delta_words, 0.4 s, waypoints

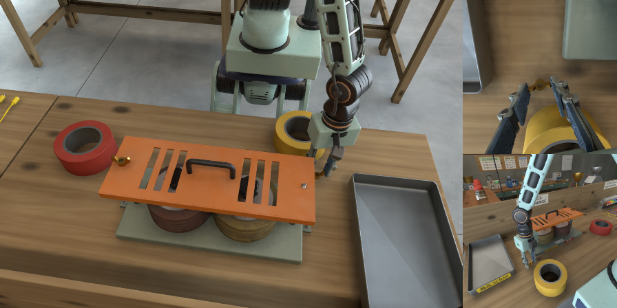R 233 687 509, 0 100 0, -99 0 -13, 38. Base. Camera 729, 1 77 63, 100 -1 0

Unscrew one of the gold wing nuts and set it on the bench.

R down 12 tipaway 0 close 11 B500500500
